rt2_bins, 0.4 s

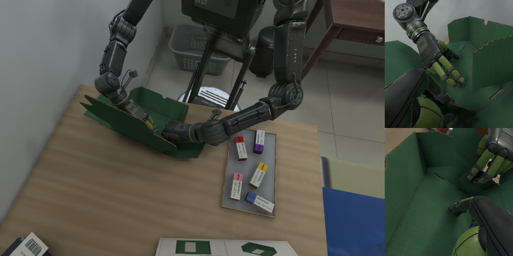R 498 -95 15, 2 3 -100, 13 99 3, 96, tips 15 -12 122, 24 106 124, 6 107 125, -10 40 66, -21 39 60. L 513 51 55, 21 -24 -95, 1 97 -25, 0, tips 11 -35 123, 21 -46 124, 3 -49 124, -10 -43 56, -22 -41 51. Base. Camera 778 271 798, -41 -20 -89, -48 88 2

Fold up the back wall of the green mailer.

0 128 128 128 128 128 128 20 128 128 128 128 128 128 129 127 128 128 128 128 128 128 128 127 127 128 144 104 128 255 127 128 128 128 128 128 128 128 128 128 128 128 128 128 128 128 128 128
